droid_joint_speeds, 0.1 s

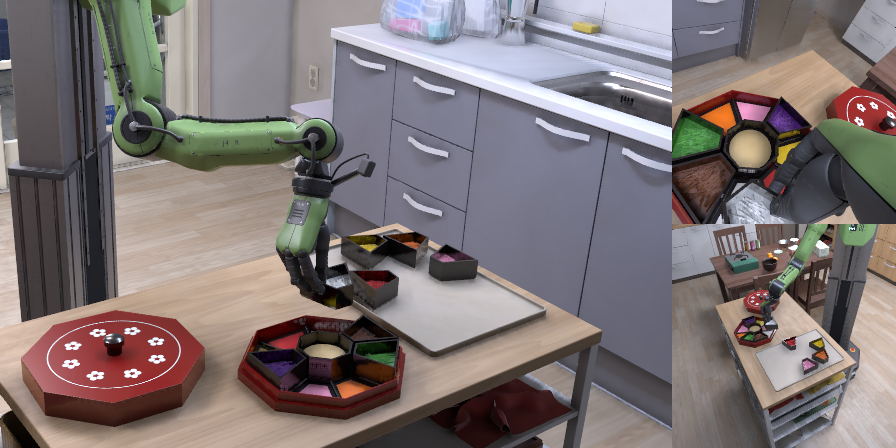R joints 13 24 86 -100 112, 468 -393 107, 23 17 -96, -40 -88 -26, 0, tips 15 40 125, 24 55 126, 7 54 126, -10 43 56. Torso joints 875. Base. Camera 651 -1737 788, -11 91 -39, 99 14 5

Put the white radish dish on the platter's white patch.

[0.24, -0.03, -0.39, -0.34, 1.08, 1.00, 0.000, 0.000, 0.000, 0.000, 0.000, 0.000, 0.000, 0.000, 0.000, 0.000, 0.000, 0.000, 0.000, 0.000, 0.000, 0.00]
